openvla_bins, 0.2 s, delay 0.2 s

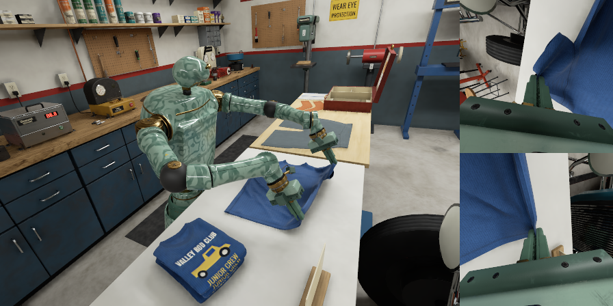R 234 211 781, 55 83 13, 69 -36 -63, 3. L 447 37 1002, 53 84 13, -70 35 63, 3. Base. Camera 631, -8 -89 -45

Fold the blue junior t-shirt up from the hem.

125 127 130 130 126 131 0 118 120 129 130 126 132 0 128 128 128
